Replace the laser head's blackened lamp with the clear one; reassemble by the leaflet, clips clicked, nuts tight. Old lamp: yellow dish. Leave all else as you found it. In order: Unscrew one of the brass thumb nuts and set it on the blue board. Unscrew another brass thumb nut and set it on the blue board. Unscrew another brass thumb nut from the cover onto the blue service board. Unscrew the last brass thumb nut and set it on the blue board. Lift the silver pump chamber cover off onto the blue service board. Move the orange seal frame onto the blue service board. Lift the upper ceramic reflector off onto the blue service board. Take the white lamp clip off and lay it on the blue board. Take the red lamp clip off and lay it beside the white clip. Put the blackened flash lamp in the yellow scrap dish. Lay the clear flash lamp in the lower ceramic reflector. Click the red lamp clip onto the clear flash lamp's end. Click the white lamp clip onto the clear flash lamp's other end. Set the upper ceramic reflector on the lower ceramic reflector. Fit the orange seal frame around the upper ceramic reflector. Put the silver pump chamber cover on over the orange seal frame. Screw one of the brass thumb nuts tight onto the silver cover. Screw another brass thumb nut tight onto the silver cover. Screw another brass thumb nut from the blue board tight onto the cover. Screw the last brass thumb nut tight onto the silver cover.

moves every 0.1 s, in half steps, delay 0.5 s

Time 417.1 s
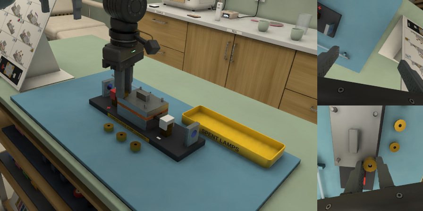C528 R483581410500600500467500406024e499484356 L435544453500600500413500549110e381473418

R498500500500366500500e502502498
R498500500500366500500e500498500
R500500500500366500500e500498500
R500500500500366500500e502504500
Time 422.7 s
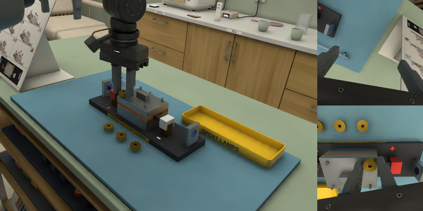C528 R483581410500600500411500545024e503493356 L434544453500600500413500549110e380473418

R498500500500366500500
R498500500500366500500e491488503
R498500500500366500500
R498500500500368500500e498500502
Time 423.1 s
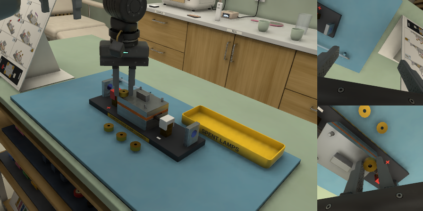C528 R483581410500600500404500474024e502489356 L434544453500600500413500549110e380472418

R498500500500368500500
R498500500500366500500e502504500
R498500500500366500500e502502500
R498500500500368500500e502504500
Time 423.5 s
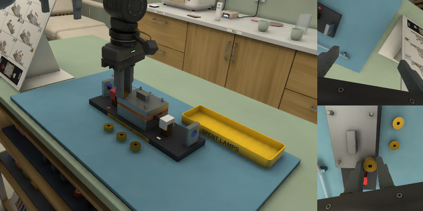C528 R483581410500600500460500408023e499485356 L435544453500600500413500549110e380473418

R498500500500366500500e502504500
R498500500500366500500
R498500500500368500500e502500498
R498500500500366500500
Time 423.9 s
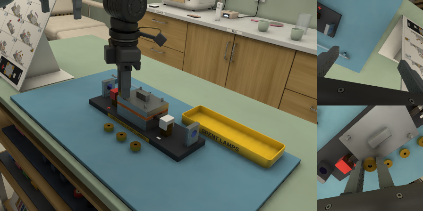C528 R483581410500600500555500417023e499484356 L435544453500600500413500549110e380473418

R500500500500366500500e504506499
R500500500500368500500
R500500500500368500500e505504497
R500500500500366500500
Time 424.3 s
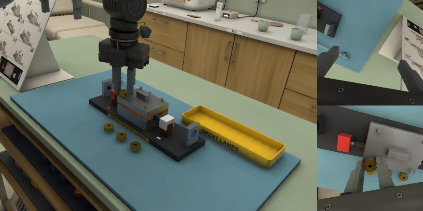C528 R483581410500600500598500479023e499484357 L435544453500600500413500549110e380473418

R500500500500366500500e504506499
R500500500500368500500
R500500500500368500500
R500500500500376500500
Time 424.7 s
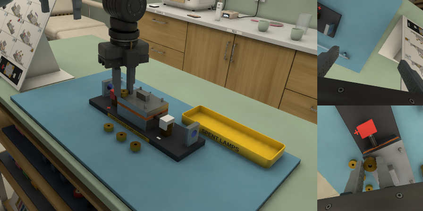C528 R483581410500600500578500563023e499484357 L434544453500600500413500549110e380473418

R500500500500416500500
hold
R500500500500492500500
hold
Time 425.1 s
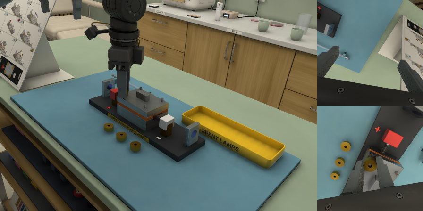C528 R483581410500600500488500599023e498483357 L435544453500600500413500549110e380473418

hold
R500500500500502500510
R500500500500512500506
R500500500500552500500
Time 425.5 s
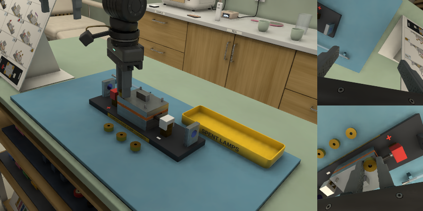C528 R483581410500600500453500588023e497481357 L434544453500600500413500549110e380473418

R500500500500594500500
R498500500500622500500
R500500500500630500500
R500500500500632500500e512522498
R500498500500634500500
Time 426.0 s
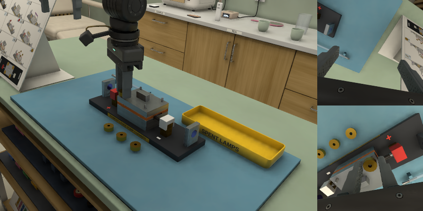C528 R483581410500600500458500591030e497482357 L434544453500600500413500549110e380473418

R498498500500634500500
R498500500500634500500
R500502500500634500500
R500500500500634500500e504510501
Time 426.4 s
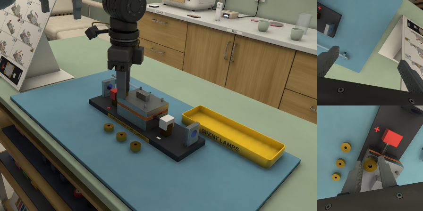C528 R483581410500600500524500597029e500486356 L434544453500600500413500549110e380473418

R500500500500632500500e500500500
R498498500500632498500e496490501
R498500500500632498500
R500498500500632500500e498496502
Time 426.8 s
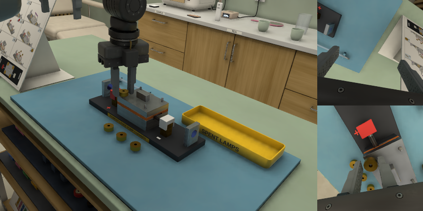C528 R483581410500600500591500542029e502490356 L434544453500600500413500549110e380473418

R502502500500634500500
R500500500500632500500e496492499
R498500498500632500500
R498498500500634500500e498494500
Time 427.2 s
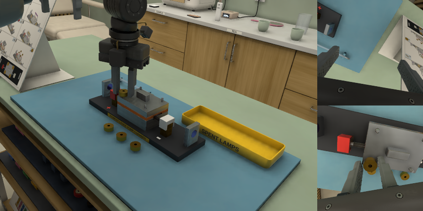C528 R483581410500600500584500446029e503492356 L434544453500600500413500549110e380472418

R500498500500634500500e500500500
R500500500500632500500e498496502
R500500500500632500500e502502498
R500500500500634500500e500498500
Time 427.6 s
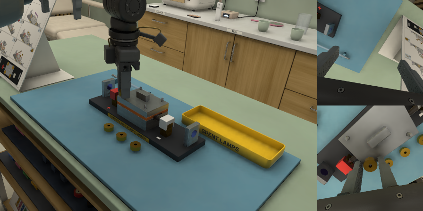C528 R483581410500600500511500401029e503492356 L435544453500600500413500549110e381473418

R500500500500632500500e500500500
R500500500500634500500e502502498
R500500500500632500500e503500496
R500500500500626500500
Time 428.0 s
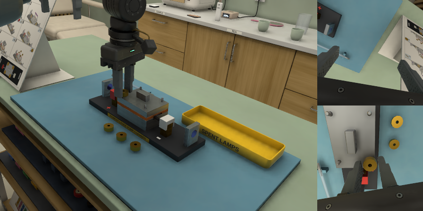C528 R483581410500600500438500421029e503492356 L434544453500600500413500549110e380473418

R500500500500584500500
hold
hold
R498500498500500500500
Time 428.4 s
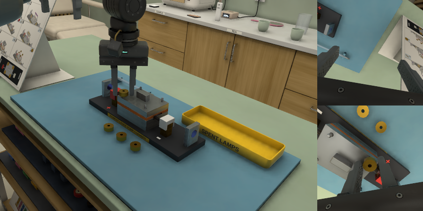C528 R483581410500600500401500510029e503492356 L434544453500600500413500549110e380473418

hold
hold
hold
R500498500500498500488
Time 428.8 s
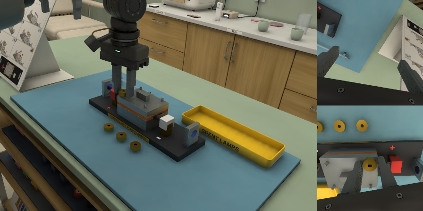C528 R483581410500600500417500555029e503493356 L435544453500600500413500549110e380473418

R500498500500488500500
R500498500500450500500e494484501
R498500500500406500500
R498500500500378500500
R498500500500370500500e488474502
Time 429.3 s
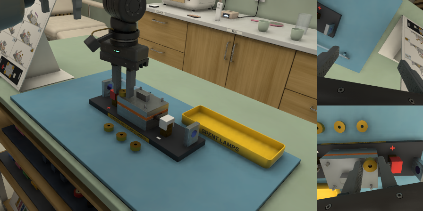C528 R483581410500600500417500555029e503493356 L434544453500600500413500549110e380473418

R498500500500368500500
R500500500500366500490
R500500500500366500500
R500500500500366500500
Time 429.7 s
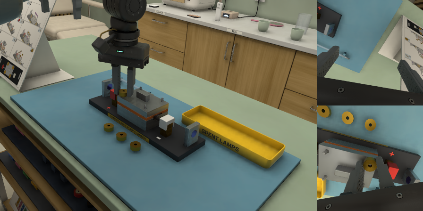C528 R483581410500600500400500507024e502490356 L434544453500600500413500549110e380473418

R500500500500366500500e491488503
R498500500500366500500e498500502
R498500500500368500500e500502500
R498500500500368500500e500504502
